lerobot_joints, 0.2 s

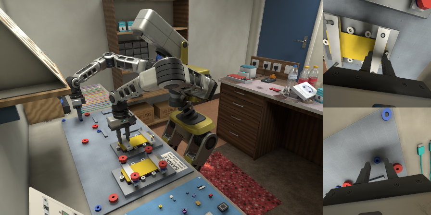R joints 107 55 -121 86 -79 75 -142, 487 -351 891, 0 0 -100, -20 -98 0, 37. L joints 120 23 -125 111 -69 61 -18, 388 80 918, 0 0 -100, 100 -3 0, 25. Torso joints 374. Base. Camera 648 832 1425, -48 -77 -42, -84 54 -3
{"right_j1.pos": 107.3, "right_j2.pos": 55.1, "right_j3.pos": -120.8, "right_j4.pos": 85.6, "right_j5.pos": -78.7, "right_j6.pos": 74.8, "right_j7.pos": -142.3, "right_grip.pos": 34, "left_j1.pos": 119.9, "left_j2.pos": 22.8, "left_j3.pos": -124.8, "left_j4.pos": 110.7, "left_j5.pos": -69.3, "left_j6.pos": 61.3, "left_j7.pos": -17.7, "left_grip.pos": 23, "t1.pos": 374.1, "forward.pos": 0.0, "left.pos": 0.0, "turn_left.pos": 0.0}

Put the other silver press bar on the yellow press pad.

{"right_j1.pos": 105.4, "right_j2.pos": 54.9, "right_j3.pos": -121.0, "right_j4.pos": 85.4, "right_j5.pos": -79.5, "right_j6.pos": 73.0, "right_j7.pos": -142.2, "right_grip.pos": 34, "left_j1.pos": 118.9, "left_j2.pos": 22.5, "left_j3.pos": -125.5, "left_j4.pos": 110.8, "left_j5.pos": -70.7, "left_j6.pos": 60.1, "left_j7.pos": -17.0, "left_grip.pos": 14, "t1.pos": 374.1, "forward.pos": -0.1, "left.pos": 0.0, "turn_left.pos": 0.0}
